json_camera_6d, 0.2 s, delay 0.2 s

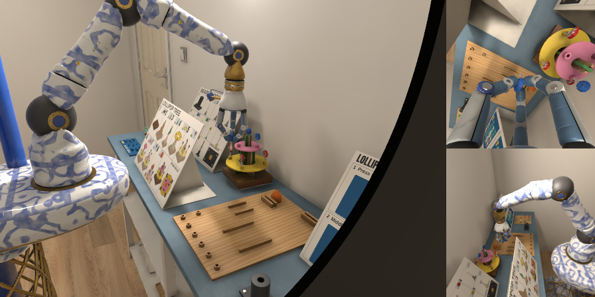R 27 -40 987, -4 94 35, 91 -11 41, 12, tips 0 -14 147, 12 7 146, -12 7 146. Base. Camera 1345, 0 -93 -37
{"arm": {"position": [0.027, -0.040, 0.987], "rotation": [-0.418, -0.333, 0.845, 0.907, -0.110, 0.406], "gripper": 0.012, "thumb": [0.000, -0.014, 0.147], "index": [0.012, 0.007, 0.146], "middle": [-0.012, 0.007, 0.146]}, "base": [0.000, 0.000, 0.000]}

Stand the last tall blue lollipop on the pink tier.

{"arm": {"position": [0.056, -0.073, 1.080], "rotation": [-0.399, -0.335, 0.854, 0.916, -0.102, 0.388], "gripper": 0.000, "thumb": [0.000, -0.009, 0.145], "index": [0.007, 0.004, 0.144], "middle": [-0.008, 0.004, 0.144]}, "base": [0.000, 0.000, 0.000]}
